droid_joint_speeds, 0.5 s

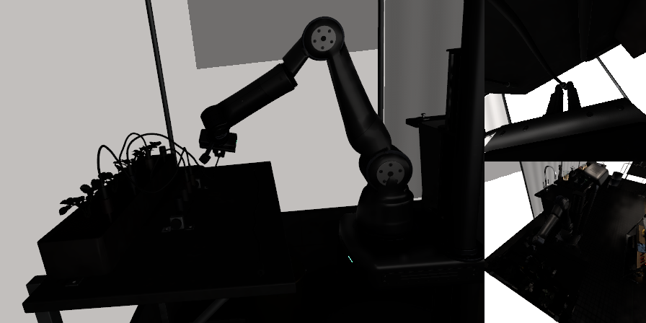R joints 6 28 88 -60 64 -59, 517 -223 81, 11 -79 -60, 97 -4 23, 11. Torso joints 341. Base. Camera 379 865 348, 6 -96 -27, -99 -3 -11

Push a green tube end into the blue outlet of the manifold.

[-0.22, -0.49, 0.27, 0.24, -0.37, 0.69, 1.00, 0.000, 0.000, 0.000, 0.000]
